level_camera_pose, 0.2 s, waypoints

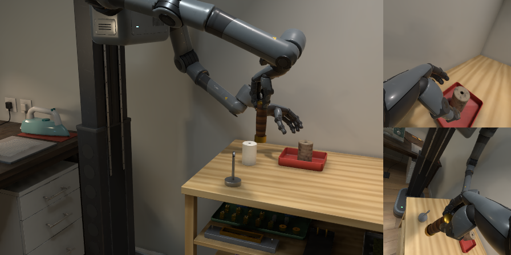R 220 295 1296, -1 100 0, -42 0 91, 20, tips 18 30 123, 25 64 125, 6 68 124, -14 61 121. L 399 469 1625, 44 72 -54, -77 0 -64, 77, tips 17 0 123, 28 -93 125, 6 -94 125, -17 -93 121. Base. Camera 601, 0 28 96, 100 0 0
R555574574499600500458500591020t500500500i500500500m500500500r500500500 L600617656544572446423500436077t500500500i500500500m500500500r500500500 B500500500

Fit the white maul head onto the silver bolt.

R555574574500600500458500591005t506538481i498473488m500486494 L586616658542572445421500439077t500501500i500499500
